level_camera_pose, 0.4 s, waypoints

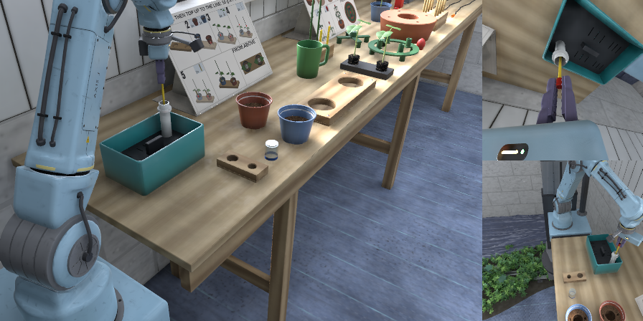R -188 419 998, -1 100 -1, 7 -1 -100, 8. Base. Camera 626, 0 55 84, 100 -1 0
R453605500499600499507499400008 B500500500

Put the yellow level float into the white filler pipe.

R453616500499600499507499400000
